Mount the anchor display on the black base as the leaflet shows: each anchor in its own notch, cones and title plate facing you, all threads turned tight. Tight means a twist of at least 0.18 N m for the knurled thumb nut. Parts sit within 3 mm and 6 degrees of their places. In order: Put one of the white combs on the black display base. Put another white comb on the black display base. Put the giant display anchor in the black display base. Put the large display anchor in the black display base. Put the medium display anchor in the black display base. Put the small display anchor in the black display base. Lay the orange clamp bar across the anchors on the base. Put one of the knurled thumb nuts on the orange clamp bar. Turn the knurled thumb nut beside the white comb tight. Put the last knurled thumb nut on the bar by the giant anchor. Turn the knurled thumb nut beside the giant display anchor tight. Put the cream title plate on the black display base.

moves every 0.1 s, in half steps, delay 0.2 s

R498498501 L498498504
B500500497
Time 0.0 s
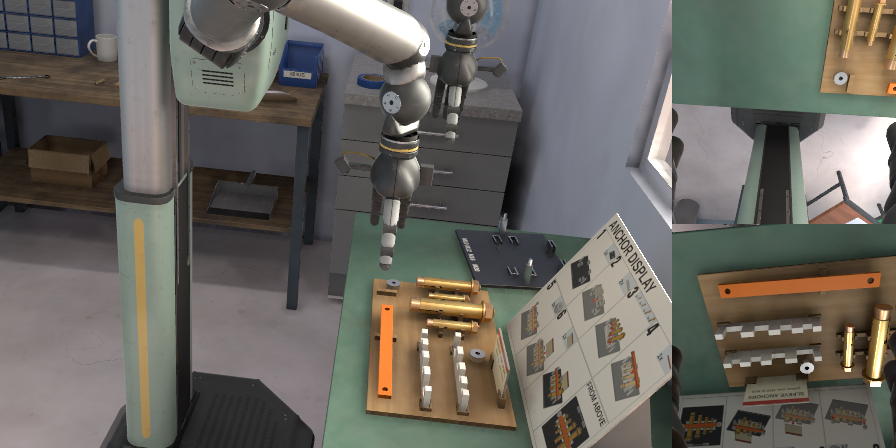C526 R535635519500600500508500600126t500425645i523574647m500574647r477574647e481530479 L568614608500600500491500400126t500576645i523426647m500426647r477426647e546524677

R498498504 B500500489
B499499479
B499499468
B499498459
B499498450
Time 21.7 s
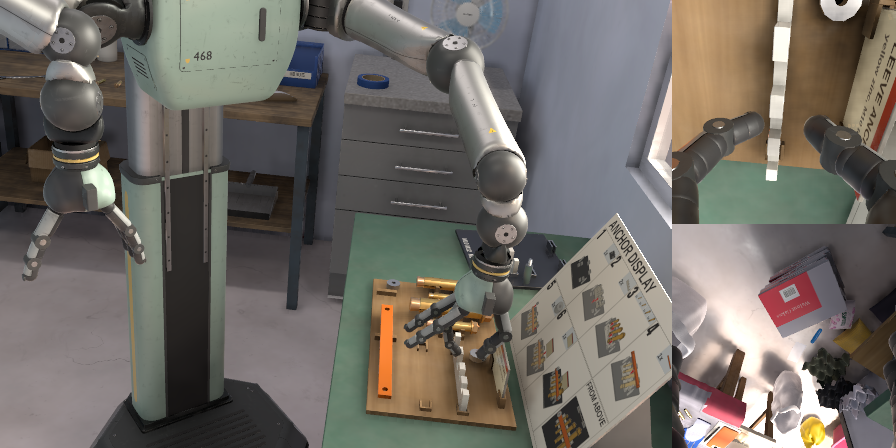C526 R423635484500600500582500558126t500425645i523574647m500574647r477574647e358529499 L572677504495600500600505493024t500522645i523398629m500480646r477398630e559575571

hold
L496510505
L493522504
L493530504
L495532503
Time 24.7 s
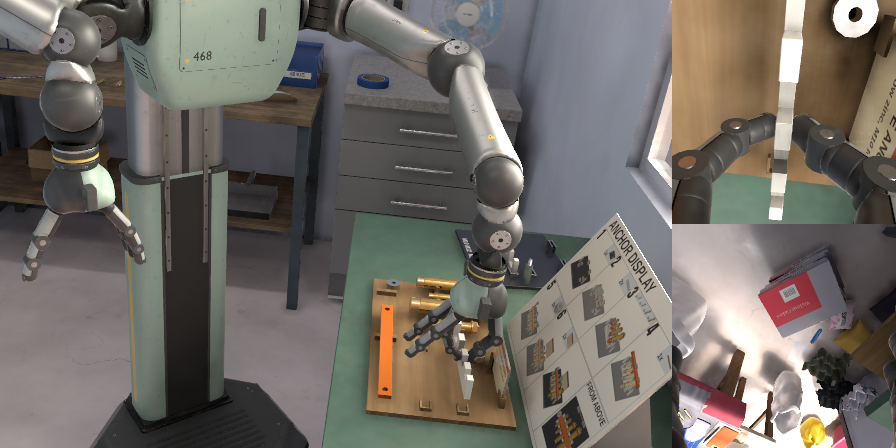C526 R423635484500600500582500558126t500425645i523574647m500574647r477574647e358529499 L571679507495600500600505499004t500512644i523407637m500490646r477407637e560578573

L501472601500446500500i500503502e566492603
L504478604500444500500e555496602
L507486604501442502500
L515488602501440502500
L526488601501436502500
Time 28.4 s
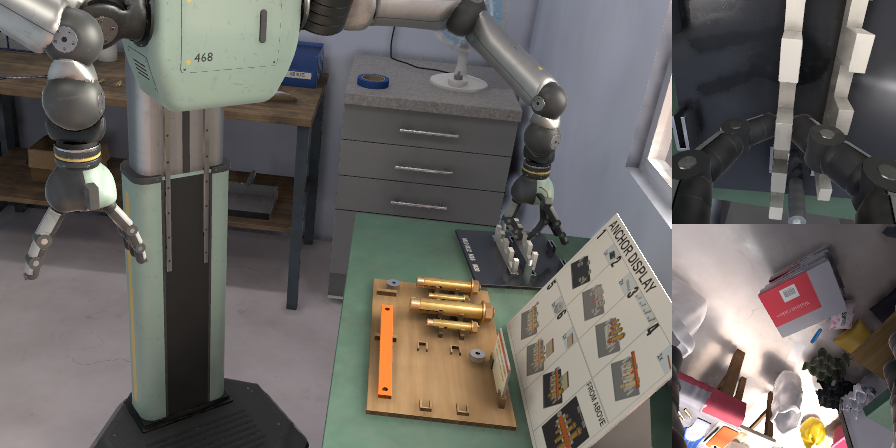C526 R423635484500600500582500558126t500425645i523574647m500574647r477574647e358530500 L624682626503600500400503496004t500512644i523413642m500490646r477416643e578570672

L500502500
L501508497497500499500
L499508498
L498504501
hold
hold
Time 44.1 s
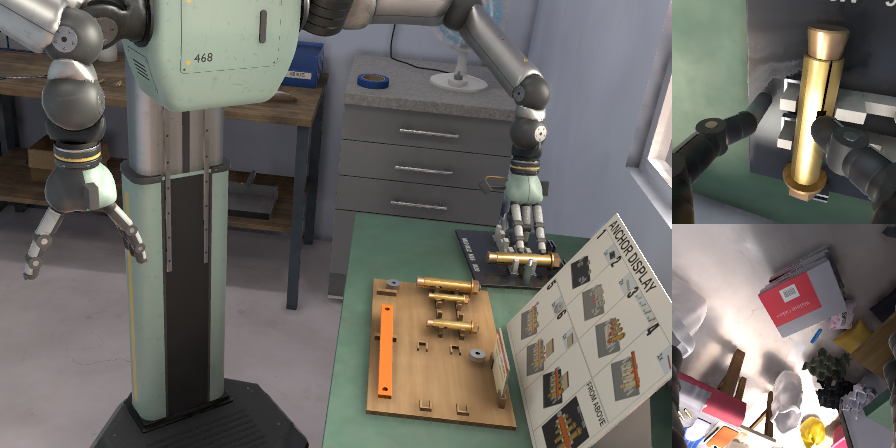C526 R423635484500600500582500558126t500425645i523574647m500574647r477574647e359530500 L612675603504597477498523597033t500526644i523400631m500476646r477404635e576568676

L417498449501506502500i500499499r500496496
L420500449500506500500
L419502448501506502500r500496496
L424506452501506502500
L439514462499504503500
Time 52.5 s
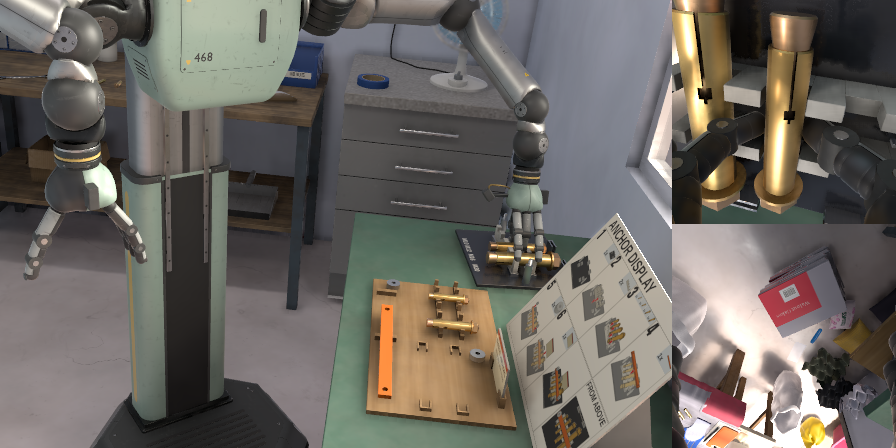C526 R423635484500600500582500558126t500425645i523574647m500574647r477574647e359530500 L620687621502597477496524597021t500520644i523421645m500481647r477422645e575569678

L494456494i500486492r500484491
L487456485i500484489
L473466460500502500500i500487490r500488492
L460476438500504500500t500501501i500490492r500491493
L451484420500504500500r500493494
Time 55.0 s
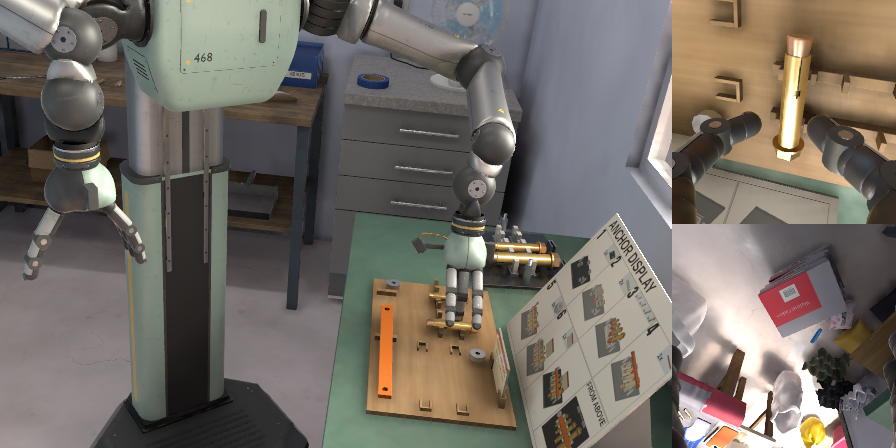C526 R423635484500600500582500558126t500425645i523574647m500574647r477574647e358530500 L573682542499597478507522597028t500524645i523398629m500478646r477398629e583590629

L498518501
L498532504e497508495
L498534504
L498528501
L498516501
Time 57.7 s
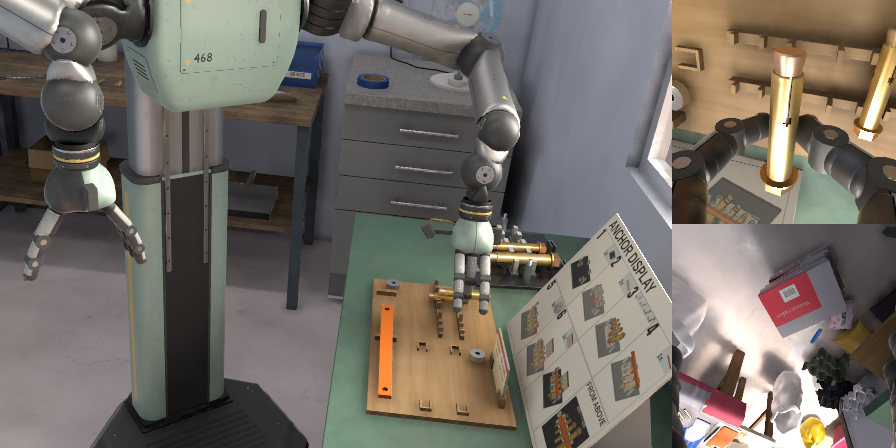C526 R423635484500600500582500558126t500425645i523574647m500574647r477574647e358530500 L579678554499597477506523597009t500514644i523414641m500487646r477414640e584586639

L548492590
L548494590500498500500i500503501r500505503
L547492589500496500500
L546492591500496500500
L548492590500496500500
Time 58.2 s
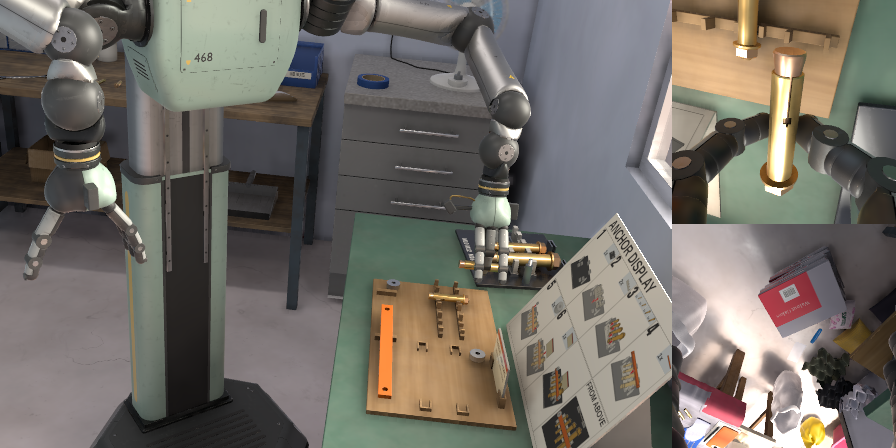C526 R423635484500600500582500558126t500425645i523574647m500574647r477574647e358530500 L592677580500597477503523597009t500514644i523421644m500487646r477420644e581577662

L549494592500496500500
L546494591500496500500
L546494591
L548494590500498500500
L546498591500496500500
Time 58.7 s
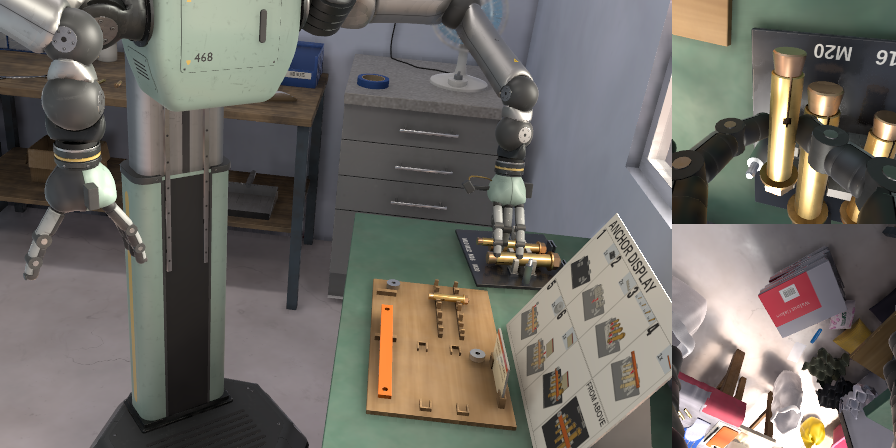C526 R423635484500600500582500558126t500425645i523574647m500574647r477574647e358530500 L605676605500597477499523597009t500514644i523421645m500487646r477422645e575568678

L544502588500496500500
L538508577
L529514557500498500500
L517520537
L507520517
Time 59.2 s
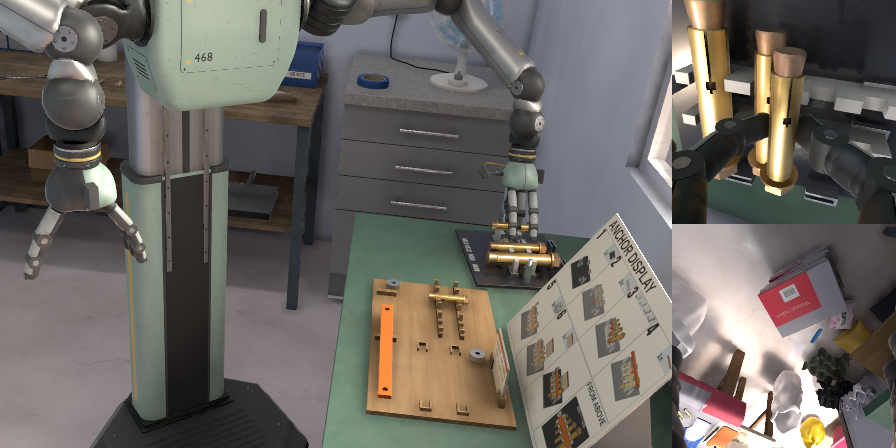C526 R423635484500600500582500558126t500425645i523574647m500574647r477574647e359530500 L617677628500597477497523597009t500514644i523421645m500487646r477422645e571562685

L501512506
L498502501501500497500
hold
hold
L497506499
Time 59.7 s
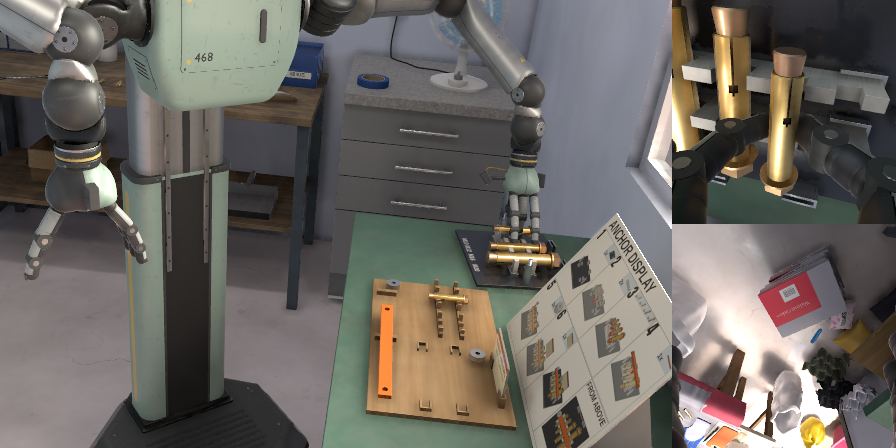C526 R424635484500600500582500558126t500425645i523574647m500574647r477574647e359530500 L619681631501597477496523597009t500514644i523421645m500487646r477422645e571563684

L500516500
L500518500
L498514501
L496512500
L498508501
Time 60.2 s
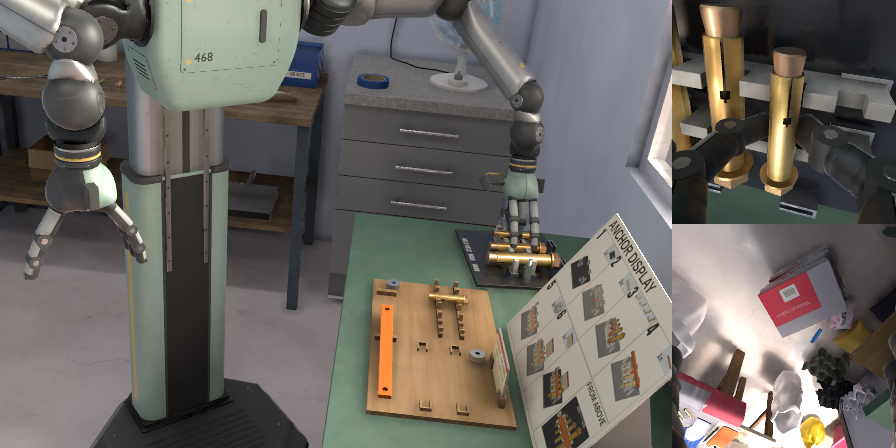C526 R424635484500600500582500558126t500425645i523574647m500574647r477574647e359530500 L620685631501597477496523597009t500514644i523421645m500487646r477422645e572564683

L498502501
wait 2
L498500501t500486494m500522490
Lt500495498m500508497
Lt500501500m500500501
Lm500499500
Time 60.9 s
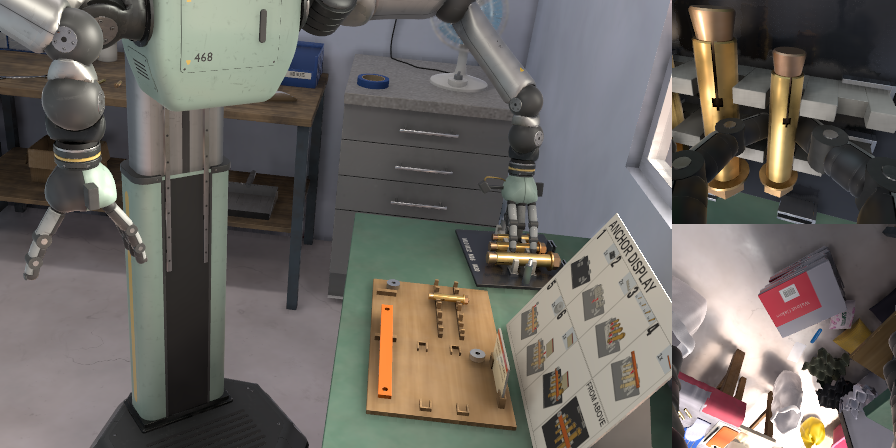C526 R423635484500600500582500558126t500425645i523574647m500574647r477574647e359530500 L619687631501597477497523597009t500514644i523421645m500487646r477422645e573565682

Lt500501500
L498496501t500501500m500500499
L498494501t500503500m500498499
L498490501t500508500i500492496m500493500r500492496
L497476499t500513500i500486492m500488500r500486492
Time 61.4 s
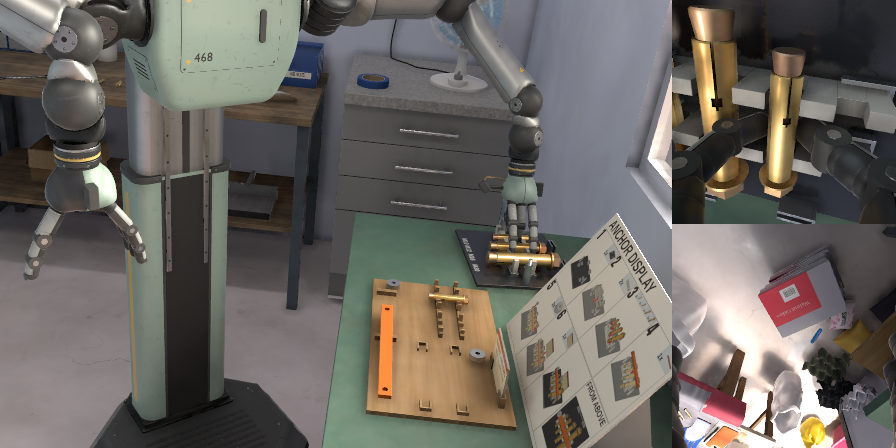C526 R423635484500600500582500558126t500425645i523574647m500574647r477574647e359530500 L619687631501597477496523597014t500516644i523421645m500485646r477422645e573565682

L497464499500502500500t500513500i500486492m500487500r500485491
L492458493501506502500t500513500i500487491m500488500r500487491
L486458483503512501500t500512500i500490492m500489500r500489491
L472468459504530500500t500512500i500491493m500489500r500492493
L457478437509546499500t500513500i500495496m500488500r500494495
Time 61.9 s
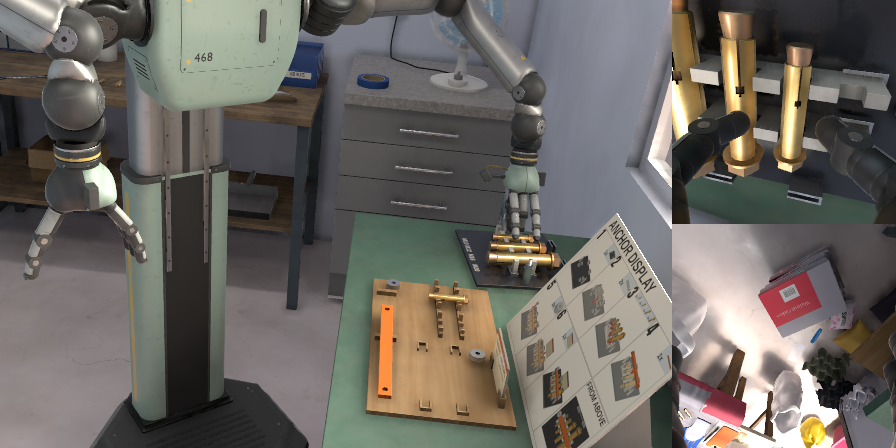C526 R423635484500600500582500558126t500425645i523574647m500574647r477574647e359530500 L619679630500597477500523597043t500531644i523405635m500470646r477405635e571563684

L443488422509556499500t500513500i500497498m500488500r500497498
L439492415508562498500t500513500m500488500
L438494413507566496500t500513500i500499499m500488500
L436496412507566496500e529536439
L437498414506566494500e529532430
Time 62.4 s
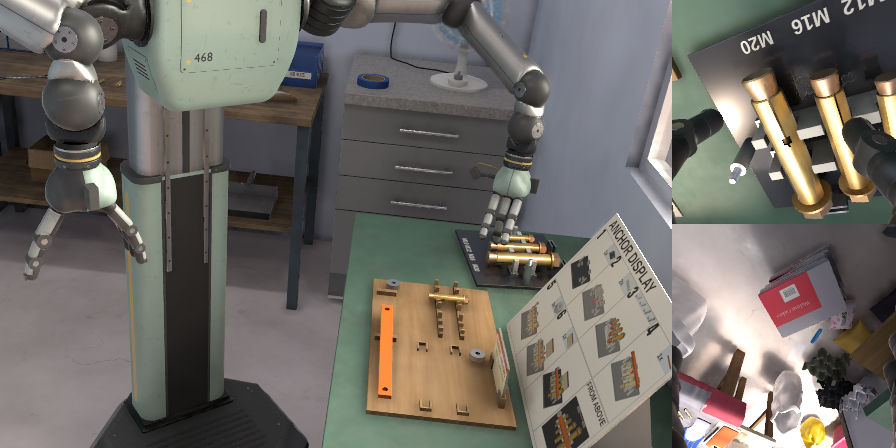C526 R423635484500600500582500558126t500425645i523574647m500574647r477574647e359530499 L605675611493599486546515587078t500548645i523398629m500453646r477397629e575567678

L438498413505566493500
L435502415506564494500
L437500414503564494500
L437502414502564492500
L437508419502562492500e512520405
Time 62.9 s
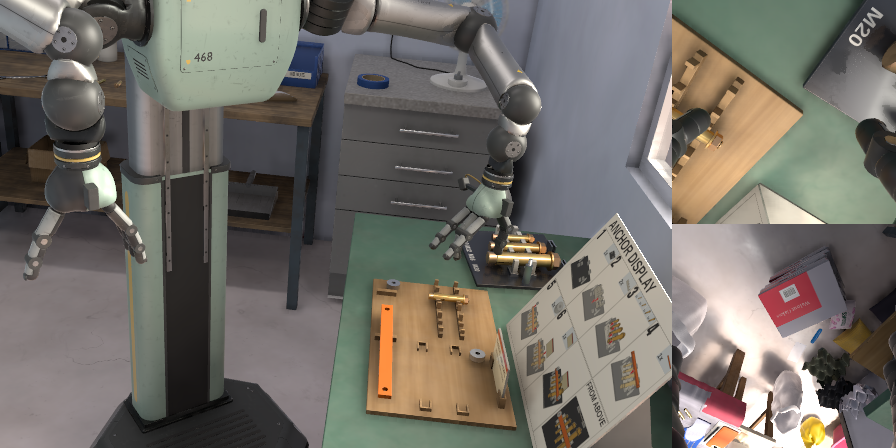C526 R423635484500600500582500558126t500425645i523574647m500574647r477574647e359530500 L588675586493600496590508543091t500555645i523398629m500446646r477398629e582577659

L448514431500552493500e509506412
L460520447500540493500e505498425
L476526470500524496500e502500451
L490524490499510498500e499506478
L497516499e498510492
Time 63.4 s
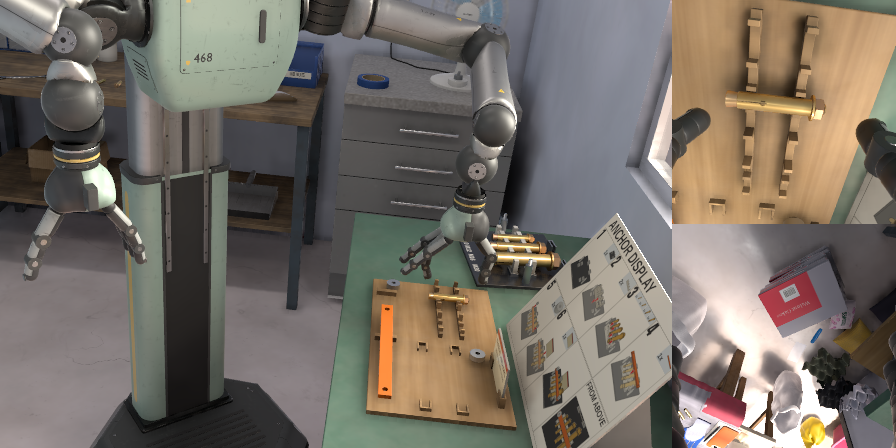C526 R423635484500600500582500558126t500425645i523574647m500574647r477574647e358530500 L575680567500600500600500494092t500555645i523398629m500446646r477398629e585581634

hold
hold
L498498501
L498502501
L498518501
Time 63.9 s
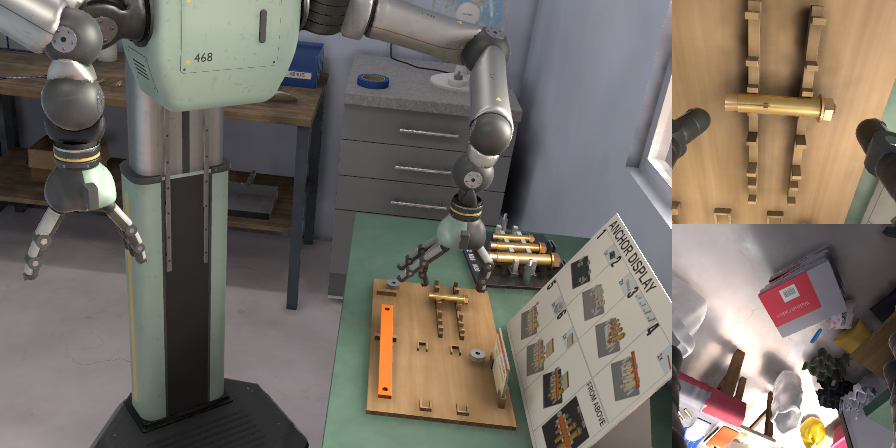C526 R423635484500600500582500558126t500425645i523574647m500574647r477574647e358530500 L575682566500600500600500493092t500555645i523398629m500446646r477398629e585582634

L497532499499500498500
L499534498
L498528501
L499516503
hold
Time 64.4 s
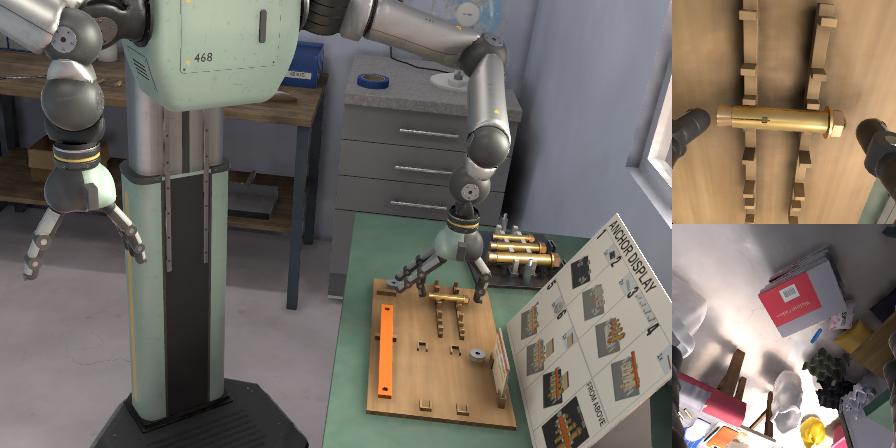C526 R423635484500600500582500558126t500425645i523574647m500574647r477574647e358530500 L574688566501600499600499493092t500555645i523398629m500446646r477398629e584585632

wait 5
L499500503
hold
hold
hold
Lt500493500m500504500
Lt500491500m500506500
Lt500493500
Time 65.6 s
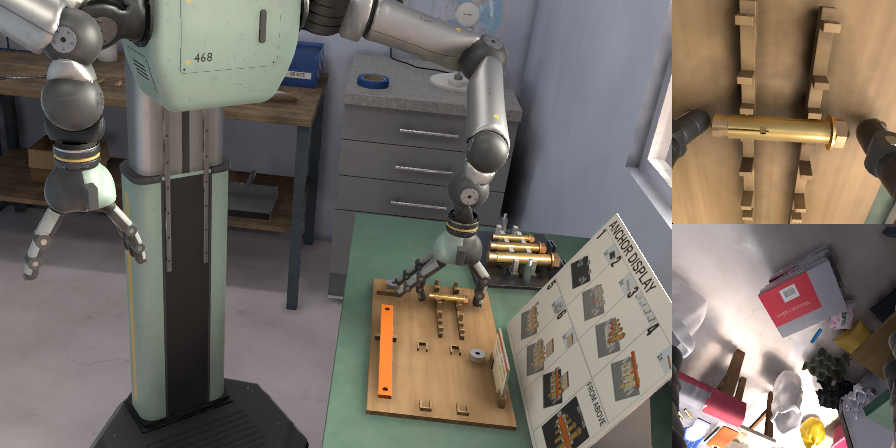C526 R423635484500600500582500558126t500425645i523574647m500574647r477574647e358530500 L574690566501600499600499493091t500555645i523398629m500446646r477398629e584586632

Lt500498500m500506500
Lm500506500
Lm500501500
Lt500498500i500501501m500508500r500501501
Lt500491500i500504504m500517499r500505504
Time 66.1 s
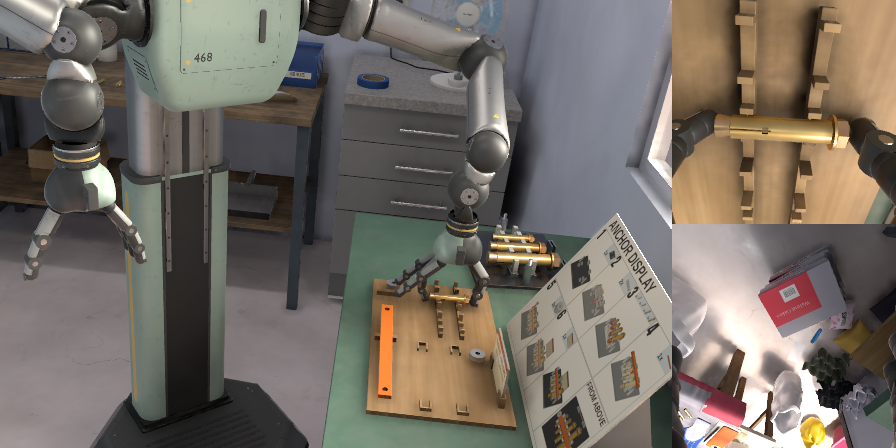C526 R423635484500600500582500558126t500425645i523574647m500574647r477574647e358530500 L574690566501600499600499493079t500550645i523398629m500453646r477398629e584586632

Lt500485500i500506505m500525498r500506505
Li500506505m500522498r500506505
L498488501t500481499i500506505m500524497r500506505
L498472501i500506505r500506505
L504460507i500507505r500507505
L509458516i500506504m500525496r500505503
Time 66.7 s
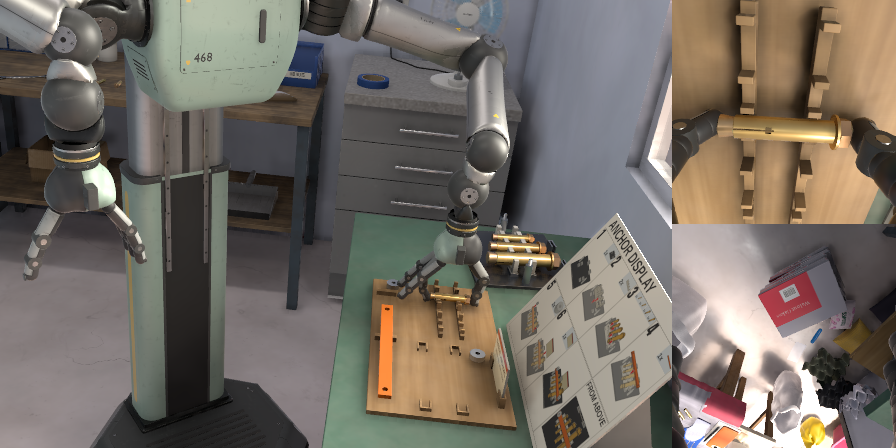C526 R423635484500600500582500558126t500425645i523574647m500574647r477574647e358530500 L574689566501600499600499493076t500549645i523404634m500456647r477404635e584585633

L518460531500498500500
L532470555i500505503r500503502
L543478574500498500500i500505503r500505503
L550484582500496500500
L551488584500496500500
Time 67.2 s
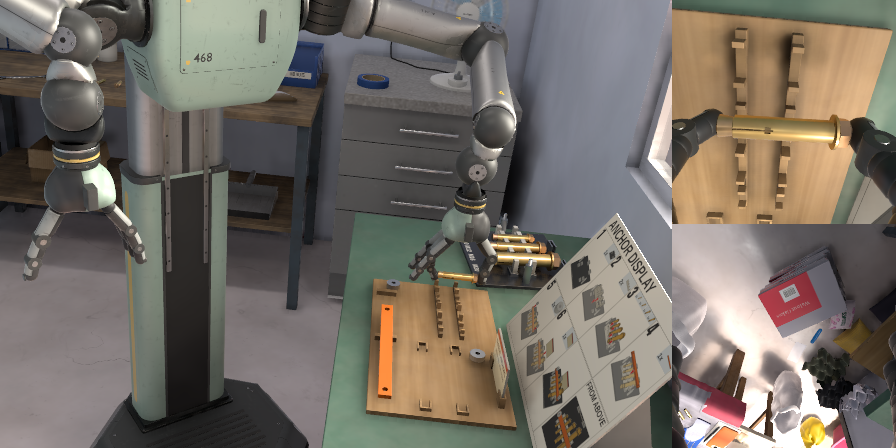C526 R423635484500600500582500558126t500425645i523574647m500574647r477574647e358530500 L579680573501600499600499494075t500549645i523412640m500456647r477412640e585580642

L552490586501496502500i500502501r500502501
L553492587500496500500
L552492586500496500500
L552492586500496500500i500502501r500502501
L552492586
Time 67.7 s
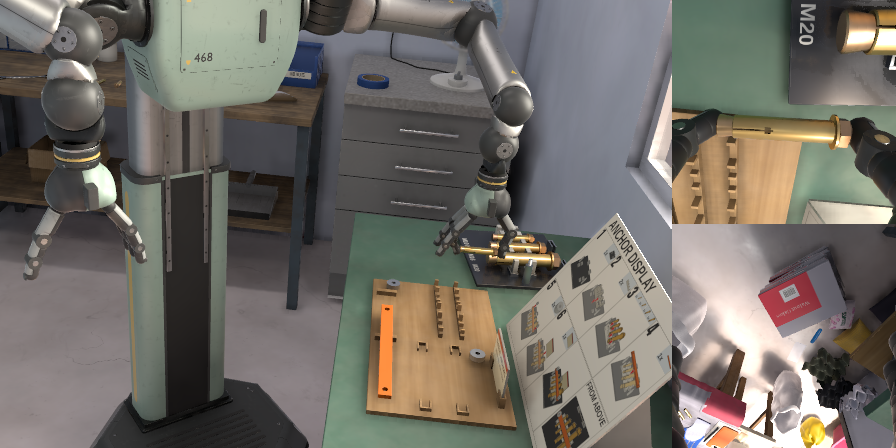C526 R423635484500600500582500558126t500425645i523574647m500574647r477574647e358530500 L593677597500600499600500498075t500549645i523416643m500456647r477417643e581573663

L550494587500496500500
L550494587
L552496586499496498500
L552500586499496498500
L546506575
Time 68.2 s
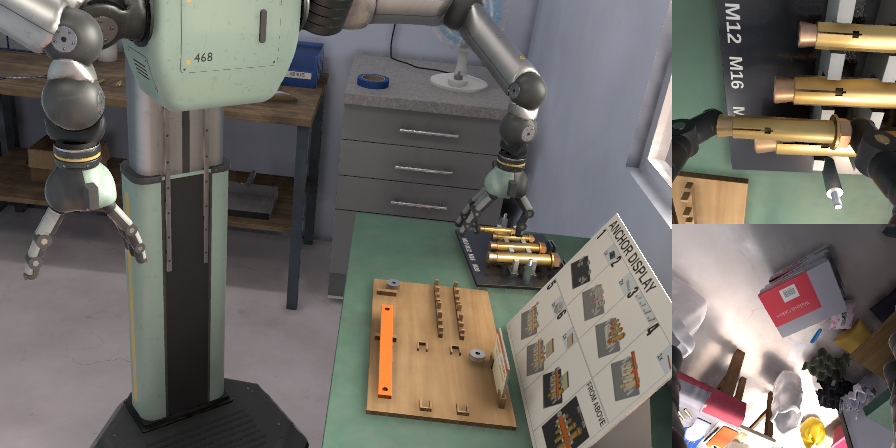C526 R423635484500600500582500558126t500425645i523574647m500574647r477574647e358530500 L607675620500600499600500501075t500549645i523418644m500456647r477418644e575568677

L534514559502498499500
L523520540
L511524519
L502518508
hold
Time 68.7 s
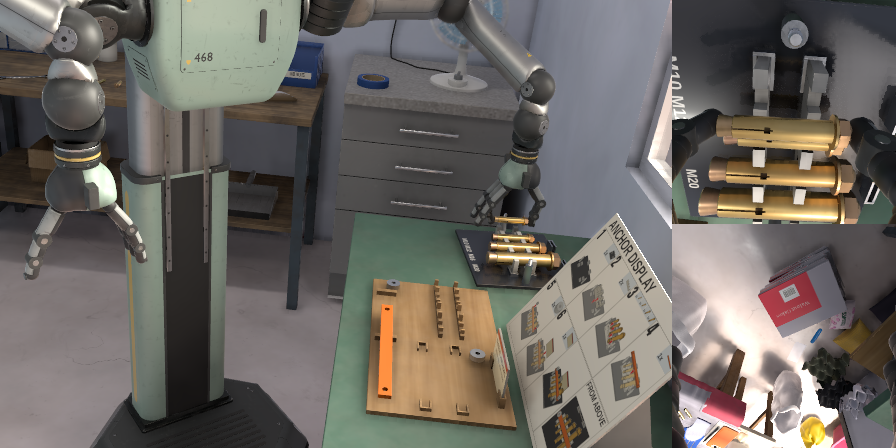C526 R423635484500600500582500558126t500425645i523574647m500574647r477574647e359530500 L619679639500600500600500503075t500548645i523418644m500455647r477418644e573566681

hold
L496498500
hold
L498502501
L498510501
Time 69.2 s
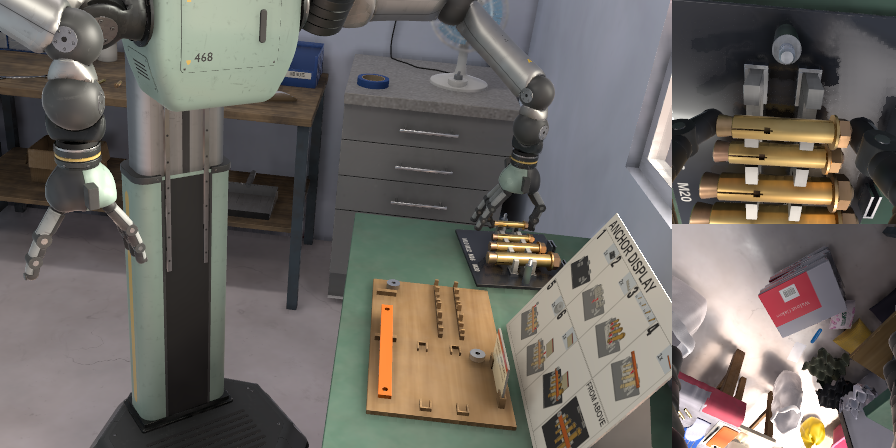C526 R423635484500600500582500558126t500425645i523574647m500574647r477574647e359530500 L619681639501600500600499503075t500548645i523418644m500455647r477418644e573566681

L496514500499498498500
L497512499
L498510501
L498508501
L498504501
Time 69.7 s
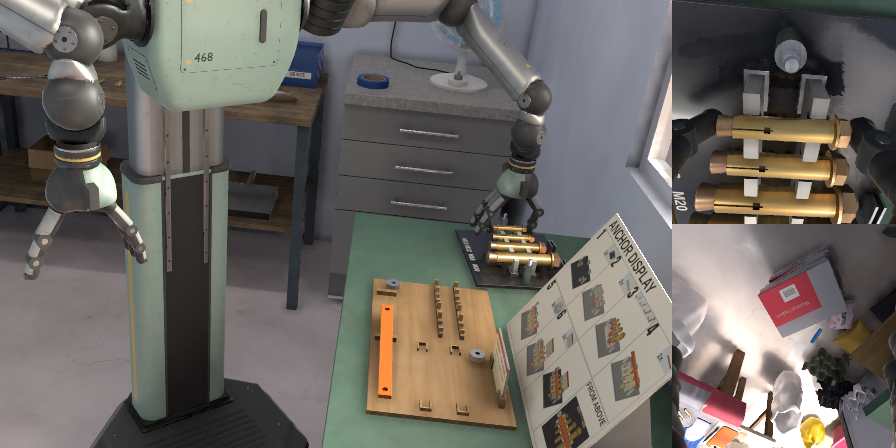C526 R423635484500600500582500558126t500425645i523574647m500574647r477574647e359530500 L619685639501600499600499504075t500548645i523418644m500455647r477418644e574567680

hold
hold
hold
L498498501
hold
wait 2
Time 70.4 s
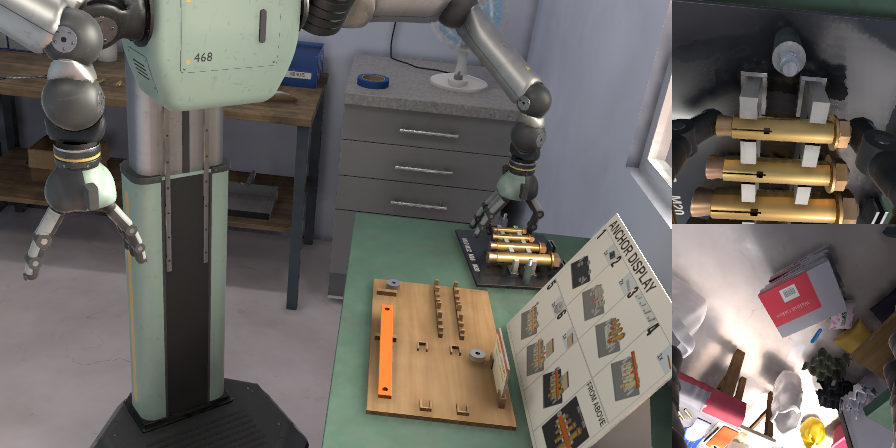C526 R423635484500600500582500558126t500425645i523574647m500574647r477574647e359530500 L619686639501600499600499504075t500548645i523418644m500455646r477418644e574568679

L498498501
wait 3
L498500501t500488499i500501500m500518498r500501500
L497502499t500497500m500505500r500501500
Lt500501500i500499500m500500501r500499500
Li500499500m500499500r500499500
Lt500501500
L498498501m500500499
L497494502t500503500m500498500
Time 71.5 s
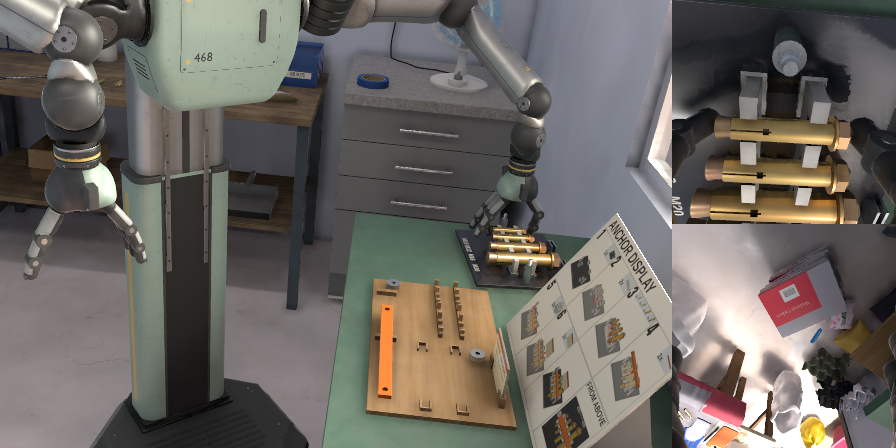C526 R423635484500600500582500558126t500425645i523574647m500574647r477574647e359530500 L619686639501600499600499504079t500549645i523418644m500453647r477418644e574568679

L497490502t500504500m500497500
L498484501t500503500
L498478501i500494497m500497500r500494497
L498474501t500499500i500489493r500489493
L499472498t500499500i500486490r500486491
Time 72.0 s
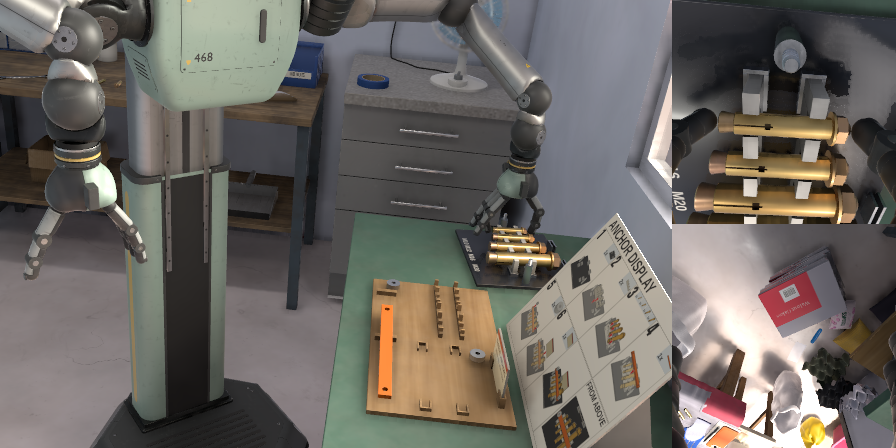C526 R423635484500600500582500558126t500425645i523574647m500574647r477574647e359530500 L619684640501600499600499504085t500553645i523418644m500450646r477418644e574567680

L497482499i500491493
Li500492494r500492494
hold
Lt500501500i500494495r500496497
L497496499i500492493m500502500r500494494
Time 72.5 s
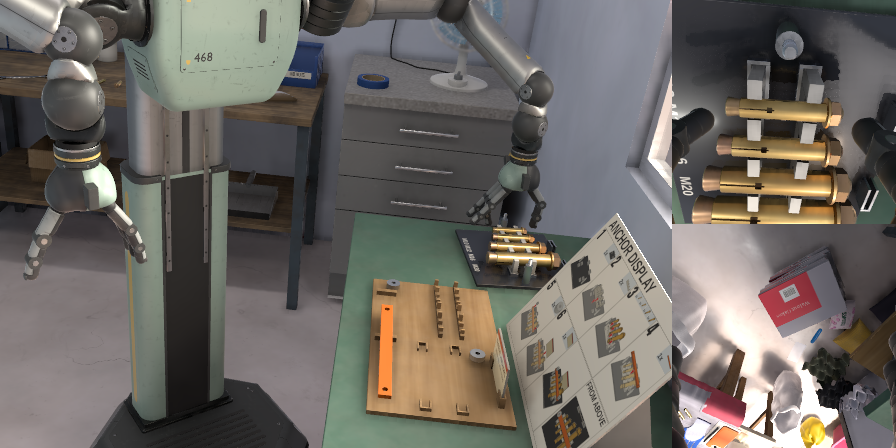C526 R423635484500600500582500558126t500425645i523574647m500574647r477574647e359530500 L619680639501600499600499504087t500553645i523405636m500449646r477404635e573565682

L492486493t500498500m500506500
L485478481500502500500t500494500m500509500
L469480458502502499500t500490500m500511500
L454488436502502499500t500489500m500511500
L443494422502502499500m500512500
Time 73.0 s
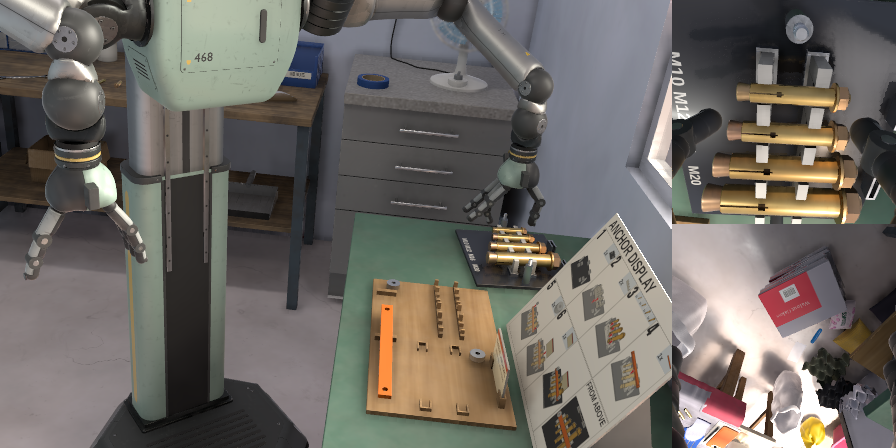C526 R423635485500600500582500558126t500425645i523574647m500574647r477574647e359530500 L616677635502600500600499503074t500549645i523400632m500457646r477402633e573565682

L438496416503502501500t500494500m500512500
L439498415t500494500m500512500
L439500415500502500500t500492500m500505500
L439500415502504499500t500490500m500505500
L438500416t500488500
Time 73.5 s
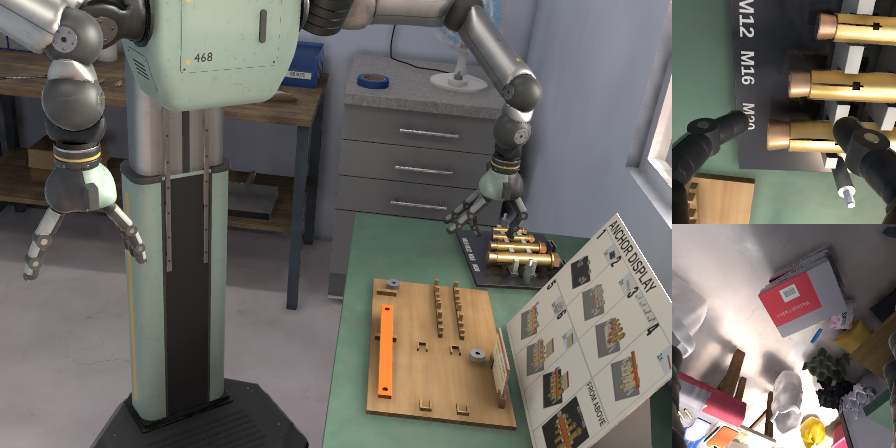C526 R423635484500600500582500558126t500425645i523574647m500574647r477574647e359530500 L601676614502600501600498502050t500540645i523400631m500472647r477402633e576569675

L438502416t500497499i500498498m500507499r500496497e523526431
L438502416500502500500t500499500m500501500r500496496
L439502415502504499500t500498500
L439502415t500497500m500502500r500498498
L439502415501502502500t500492498i500499499m500510497r500503502e512514401
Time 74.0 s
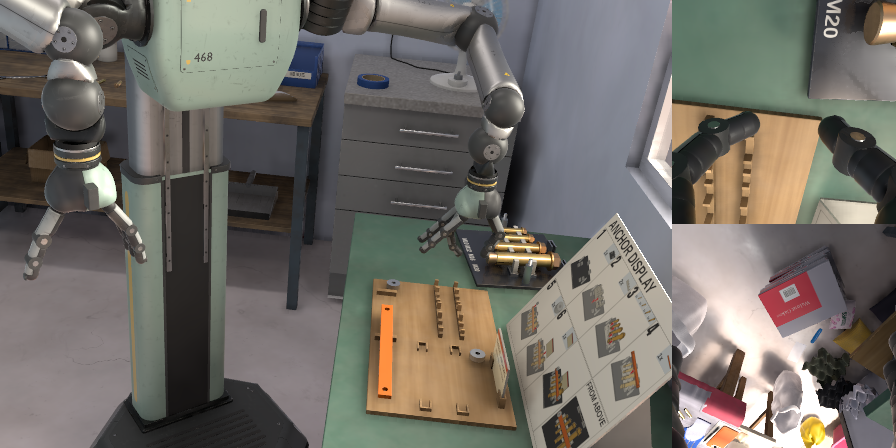C526 R423635484500600500582500558126t500425645i523574647m500574647r477574647e359530500 L585677590502600502600498499037t500531645i523400632m500477646r477399631e583576658

L438502416501502502500t500498500i500497497m500499500r500499499e511494395
L439500415502502499500t500499500i500496496m500496501r500499499e506482390
L438500416502502499500i500496496e497478384
L439500418502502499500i500497498e489476384
L440502417500504500500e479486387
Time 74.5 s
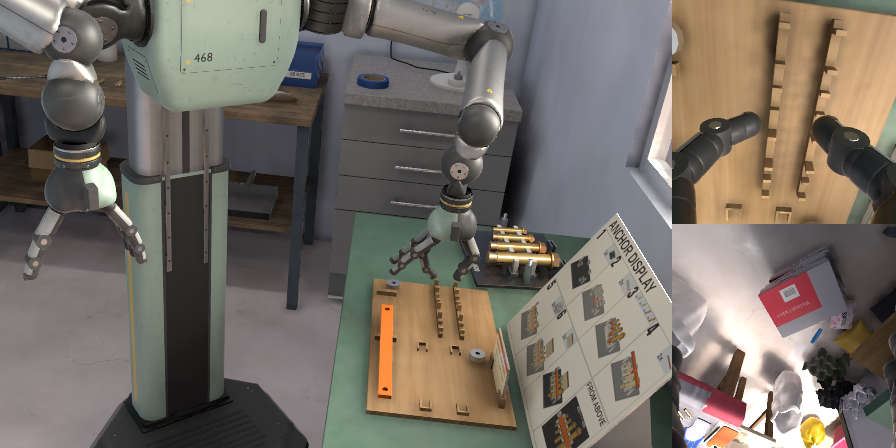C526 R423635484500600500582500558126t500425645i523574647m500574647r477574647e358530500 L568677565502600504600498497032t500527645i523401632m500477646r477398629e586578631

L439502415500504500500i500496496e470498392
L438504416i500498498e462492390
L440504417502502499500e454496397
L443504417e449508407
L446510427500502500500e449512419
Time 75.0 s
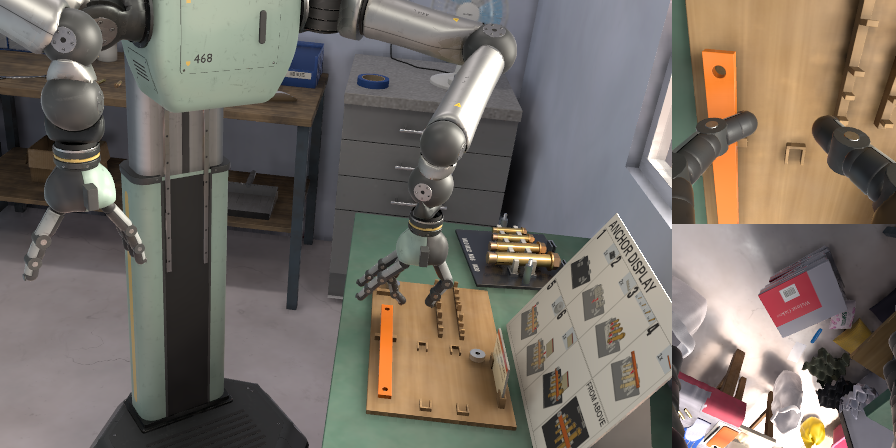C526 R423635484500600500582500558126t500425645i523574647m500574647r477574647e358530500 L552679542503600505600497494034t500527645i523398629m500476647r477398629e580574600

L457516442500502500500
L472518463
L486520483
L497514495
hold
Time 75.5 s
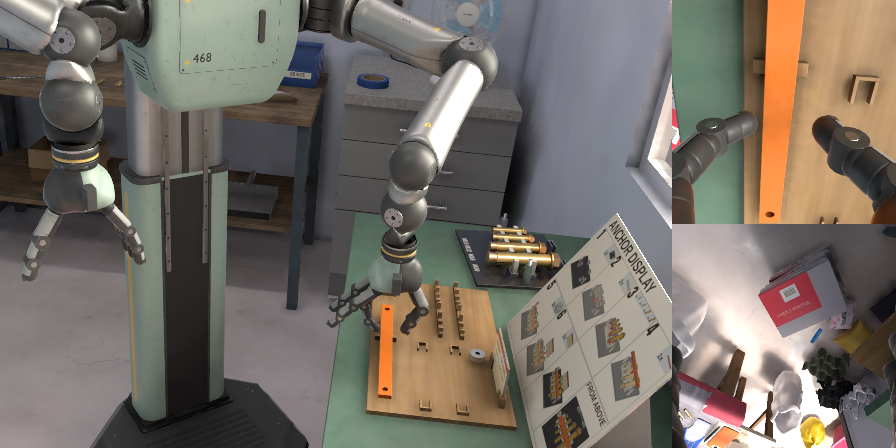C526 R423635484500600500582500558126t500425645i523574647m500574647r477574647e358530500 L540683525503600506600497493034t500527645i523398629m500476647r477398629e567577580

hold
hold
hold
L500498504
hold
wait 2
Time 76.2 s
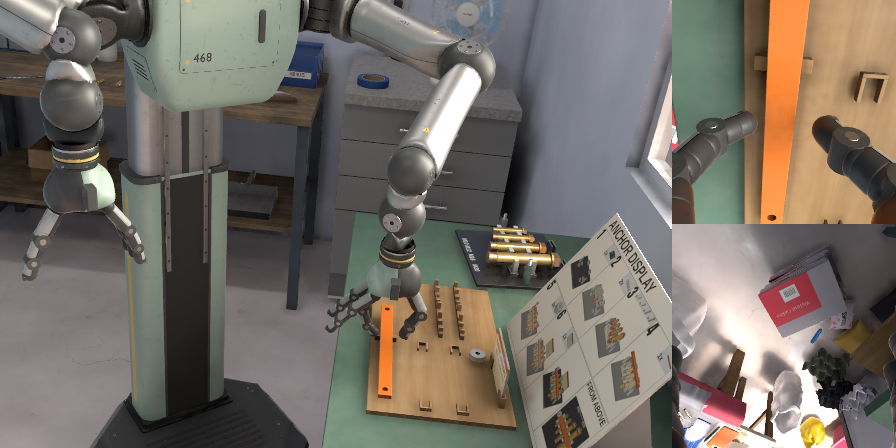C526 R423635484500600500582500558126t500425645i523574647m500574647r477574647e358530500 L540684525503600506600497493034t500527645i523398629m500476647r477398629e567579580

L499514503
L498530501
L498532501
L500524500
L502512503
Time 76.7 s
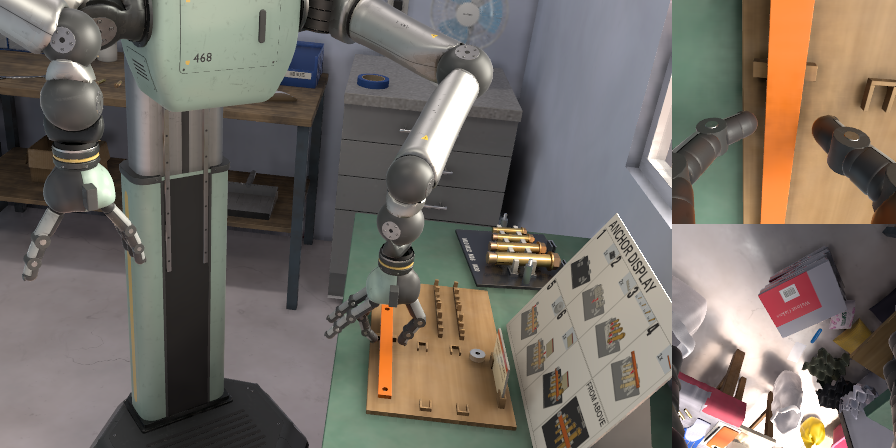C526 R423635484500600500582500558126t500425645i523574647m500574647r477574647e358530500 L540688525503600506600497493034t500527645i523398629m500476647r477398629e566581579

hold
L502500503
Lm500499500
Lt500499500m500501500
Lt500496500m500505500
hold
Lt500496500
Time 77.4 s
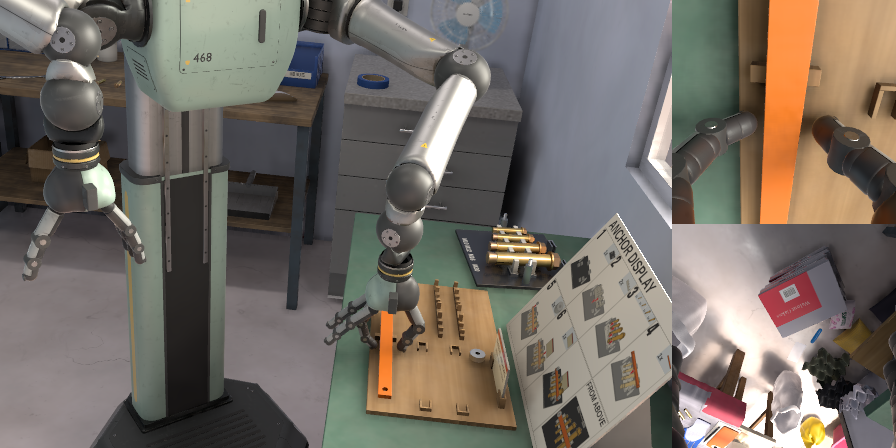C526 R423635484500600500582500558126t500425645i523574647m500574647r477574647e358530500 L540691524503600506600497493034t500527645i523398629m500475646r477398629e565583579

Lt500496500m500505500
Lt500496500
Lt500496500m500505500
Lt500496500m500505500
Lt500496500m500500501
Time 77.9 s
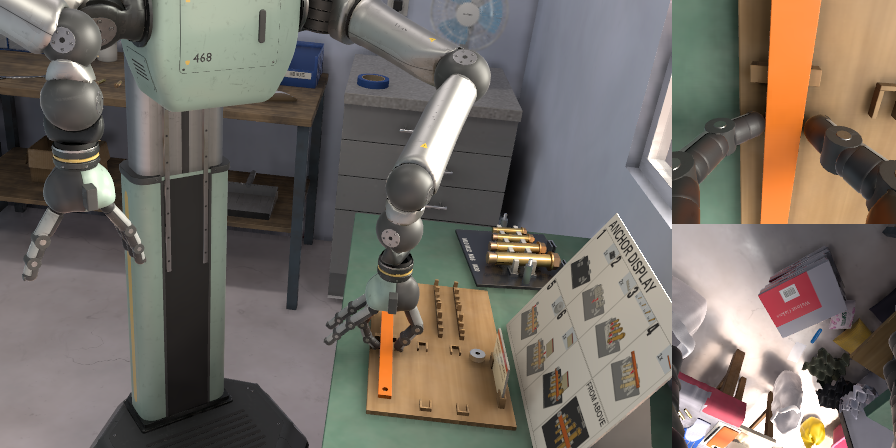C526 R423635484500600500582500558126t500425645i523574647m500574647r477574647e358530500 L540691524503600506600497493022t500522645i523398629m500481646r477398629e565583579

Lt500496498i500501501m500507497r500501501
Lt500491496i500506505m500516493r500504503
Lt500487494m500523489r500506505
L499496503t500487495i500506505m500521491r500506505
L500484504t500487495i500506505m500521491r500506505
L504470507i500507505r500507505
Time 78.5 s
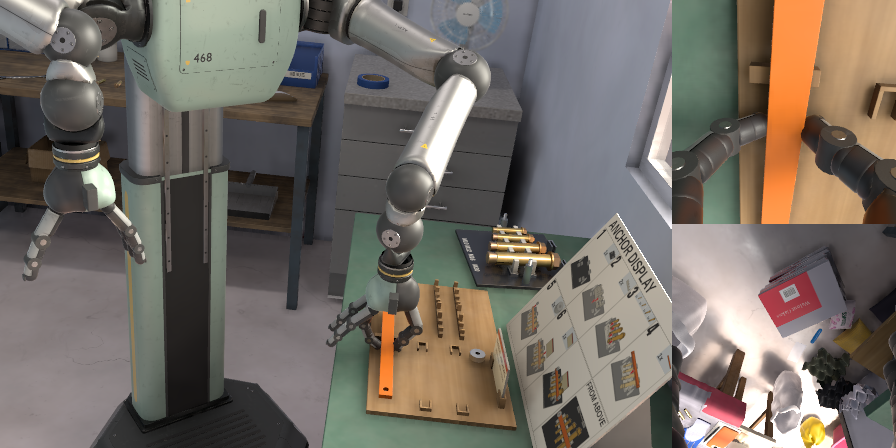C526 R423635484500600500582500558126t500425645i523574647m500574647r477574647e358530500 L540691524503600506600497493016t500518644i523402633m500484646r477402632e565583579

L514466520i500507505r500507504
L526468538498500501500i500507504r500507504
L545474557498498501500i500507504r500507504
L557480575499498503500i500506504r500506503
L563484581499498503500i500507503r500505503e549478580
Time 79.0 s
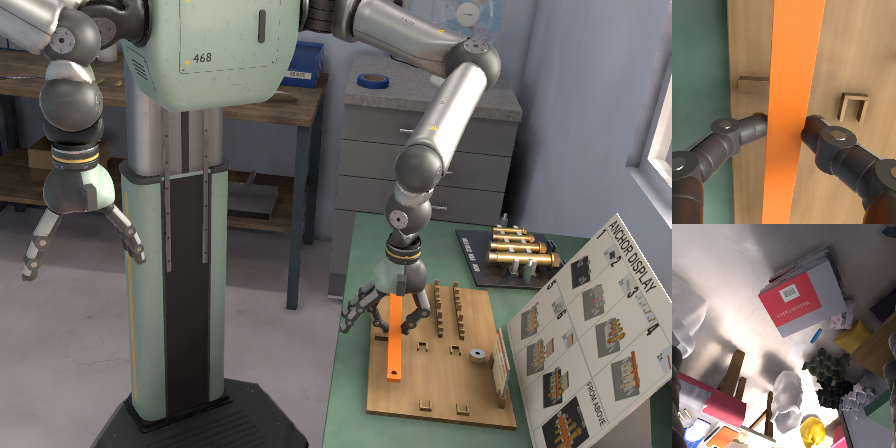C526 R423635484500600500582500558126t500425645i523574647m500574647r477574647e358530500 L544684530503600505600497493016t500518644i523412640m500484646r477412639e570579584

L563484581498498501500i500505502r500505503
L560486581498498501500
L564488583500498500500i500503501r500505503
L563488581500496500500
L563488581
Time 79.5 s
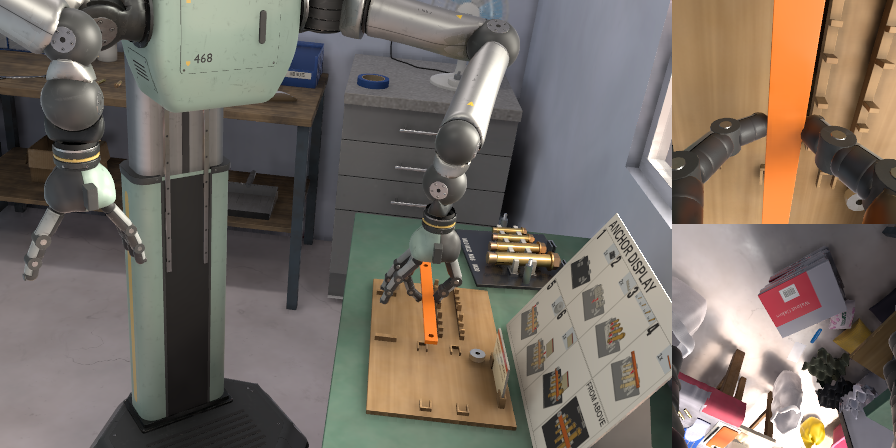C526 R423635484500600500582500558126t500425645i523574647m500574647r477574647e358530500 L562680552502600503600498495016t500518644i523420644m500484646r477419643e583574608

L561488582498498501500
L561488582498498501500e507480593
L563488581
L562488580500498500500
L563488581500496500500
